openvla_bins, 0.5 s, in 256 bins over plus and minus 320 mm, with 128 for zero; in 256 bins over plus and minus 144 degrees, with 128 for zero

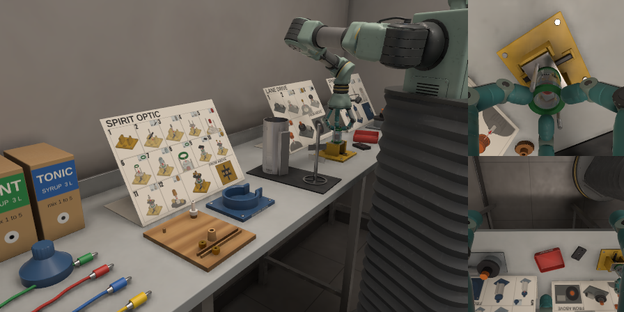R 868 -376 1385, 0 95 31, -94 11 -31, 142, tips 0 -82 147, 71 41 147, -71 41 147. L 421 -108 1409, 1 95 32, 76 20 -62, 32, tips 0 26 132, 21 -12 132, -20 -11 132. Base. Camera 458, -1 -95 -32

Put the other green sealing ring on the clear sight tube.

128 128 128 128 128 128 255 128 128 128 128 128 128 128 128 128 128 130 128 128 128 128 55 128 128 128 128 128 128 128 128 128 128 128 128
